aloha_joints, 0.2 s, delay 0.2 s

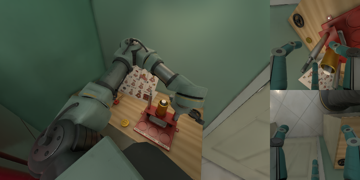R joints 81 59 -66 123 -135 134 126, 399 -289 190, 0 0 -100, 37 93 0, 142, tips 0 -82 147, 71 41 147, -71 41 147. L joints 108 26 -105 129 -146 107 -97, 481 103 207, 53 10 -84, -82 -18 -54, 80, tips 0 49 147, 41 -23 147, -41 -23 146. Torso joints 310. Base. Head 44 39. Camera 87 58 596, 56 53 -64, 69 -72 0
[1.893, 0.453, -1.830, 2.250, -2.540, 1.860, -1.699, 0.56, 0.000, 0.049, 0.147, 0.041, -0.023, 0.147, -0.041, -0.023, 0.146, 1.407, 1.028, -1.160, 2.153, -2.359, 2.336, 2.205, 1.00, 0.000, -0.082, 0.147, 0.071, 0.041, 0.147, -0.071, 0.041, 0.147, 0.310, 0.000, 0.000, 0.000, 0.761, 0.687]

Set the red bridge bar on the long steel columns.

[2.004, 0.455, -1.744, 2.319, -2.414, 1.930, -1.701, 0.56, 0.000, 0.049, 0.147, 0.042, -0.023, 0.146, -0.041, -0.023, 0.146, 1.407, 1.029, -1.160, 2.155, -2.358, 2.336, 2.206, 1.00, 0.000, -0.082, 0.147, 0.071, 0.041, 0.147, -0.071, 0.041, 0.147, 0.310, 0.000, 0.000, 0.000, 0.760, 0.687]
